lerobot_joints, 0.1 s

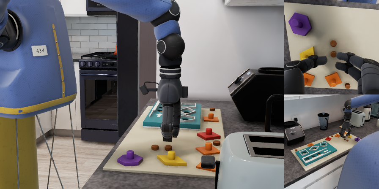R joints 118 33 -125 103 -66 18 49, 782 -203 47, 0 0 -100, -31 95 0, 22, tips 0 -23 158, 15 21 160, -15 22 160. Torso joints 655. Camera 1178 -1111 370, -46 87 -19, 88 47 0
{"j1.pos": 117.8, "j2.pos": 32.5, "j3.pos": -125.1, "j4.pos": 102.7, "j5.pos": -66.1, "j6.pos": 18.2, "j7.pos": 48.7, "grip.pos": 15, "thumb_x.pos": 0.0, "thumb_y.pos": -23.1, "thumb_z.pos": 158.2, "index_x.pos": 15.2, "index_y.pos": 21.4, "index_z.pos": 160.3, "middle_x.pos": -15.2, "middle_y.pos": 21.7, "middle_z.pos": 160.4, "t1.pos": 654.6}

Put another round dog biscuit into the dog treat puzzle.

{"j1.pos": 117.4, "j2.pos": 32.5, "j3.pos": -125.1, "j4.pos": 102.9, "j5.pos": -66.0, "j6.pos": 17.9, "j7.pos": 49.0, "grip.pos": 15, "thumb_x.pos": 0.0, "thumb_y.pos": -23.2, "thumb_z.pos": 158.3, "index_x.pos": 15.2, "index_y.pos": 21.5, "index_z.pos": 160.3, "middle_x.pos": -15.2, "middle_y.pos": 22.4, "middle_z.pos": 160.3, "t1.pos": 654.6}
